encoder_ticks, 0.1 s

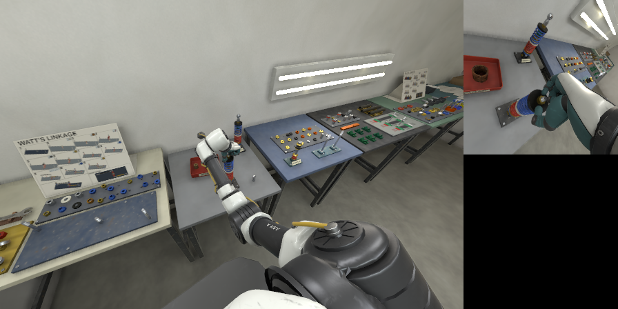R joints 32 3 80 -29 -91 54, 556 -337 243, 0 1 -100, 49 -87 -1, 16, tips 17 26 106, 17 69 108, 6 44 70, -10 41 61, -22 39 57. Torso joints 437. Base. Head -32 43. Camera 63 -47 806, 62 -39 -68, -53 -85 0
2415,2077,2955,1719,1009,2659,16,17,26,106,17,69,108,6,44,70,-10,41,61,-22,39,57,437,0,0,2048,1683,2536

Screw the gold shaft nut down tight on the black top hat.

2360,2142,3065,1924,1079,2381,15,17,26,106,17,68,108,6,44,73,-10,41,63,-21,39,59,437,0,0,2048,1684,2536
